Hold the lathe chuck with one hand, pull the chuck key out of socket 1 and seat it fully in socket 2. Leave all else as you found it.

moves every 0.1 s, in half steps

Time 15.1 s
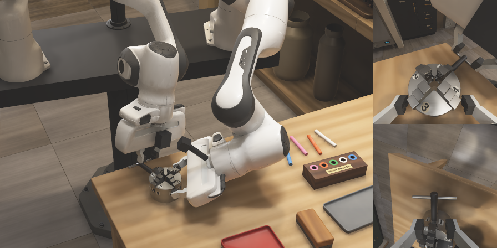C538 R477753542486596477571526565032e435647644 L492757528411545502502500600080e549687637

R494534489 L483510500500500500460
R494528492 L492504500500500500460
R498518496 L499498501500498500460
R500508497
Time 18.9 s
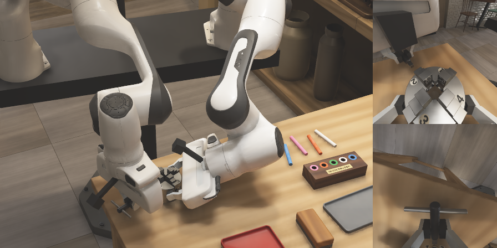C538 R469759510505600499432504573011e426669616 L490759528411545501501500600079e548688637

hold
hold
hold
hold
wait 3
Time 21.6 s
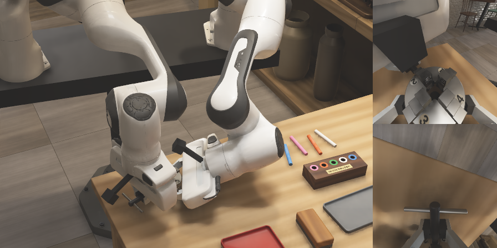C538 R475759515498600508432493573011e427676616 L490759528411545501501500600079e548688637

hold
hold
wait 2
R503500503
R506500506
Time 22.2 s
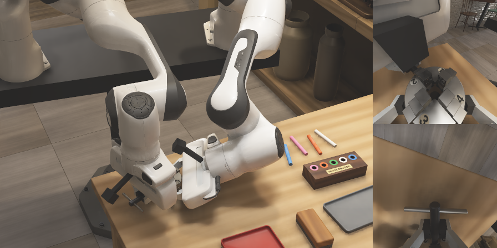C538 R475759515498600507432494573011e428674617 L490759528411545501501500600079e548688637

R507500507
R506500506
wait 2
R503500503500500500521 L499500499500500500510
hold
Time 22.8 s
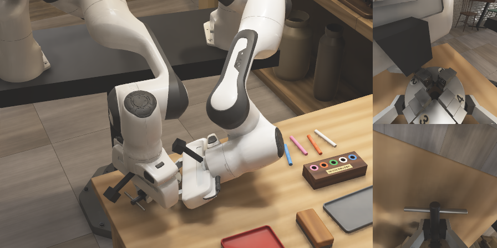C538 R476759516498600506432494573011e429674618 L490759528411545501501500600079e548688637

hold
hold
hold
R500500500 L500500500
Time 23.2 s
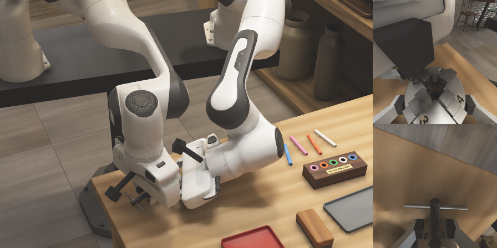C538 R477759517498600507432494573032e429674618 L490759528411545501501500600080e548688637

R497492497 L506496500
R497478497 L518490498
R500458497 L534478499
R500444494 L544470500
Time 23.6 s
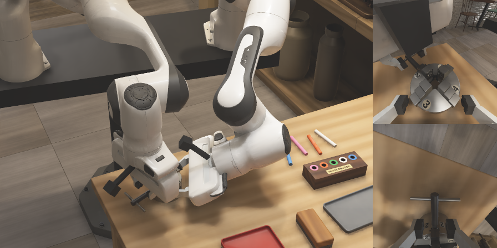C538 R476753516498600507432494573032e429671618 L495755528411545501501500600080e550685637

R494434489500500500540 L545460499
R484432482500500500540 L544454498
R480442481500500500540 L538452498
R481456482500500500540 L530460498
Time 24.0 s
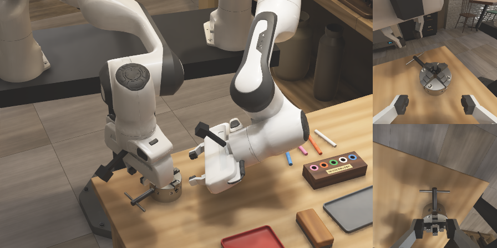C538 R473739513499600506432495573043e426666618 L504745528411545501501500600080e556677638

R488474489503500500540 L517476500
R494488494500500500526 L506490500
R499500499500500500500 L500498500500502500500
hold
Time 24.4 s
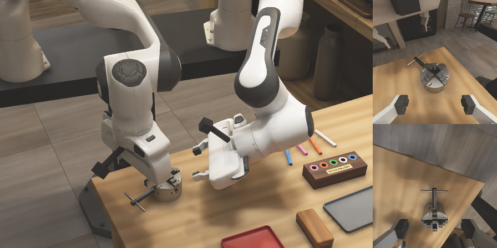C538 R472737511499600507431494573079e425665617 L506743527411545502502500600080e557676638

hold
hold
R500500500
hold
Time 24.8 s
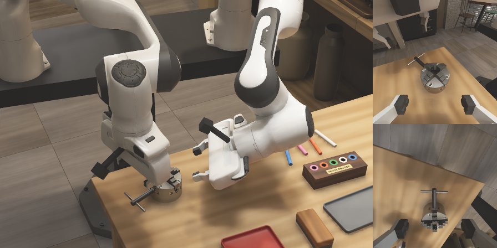C538 R472737511499600507432494573079e425665616 L506743527411545502502500600080e557676638

hold
hold
hold
hold
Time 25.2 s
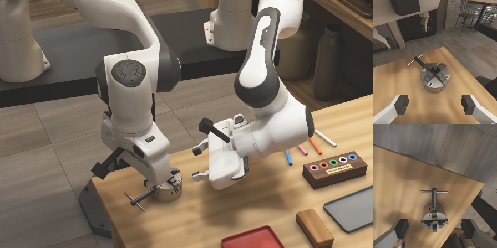C538 R472737511499600507432494573079e425665616 L506743527411545502502500600080e557676638

done
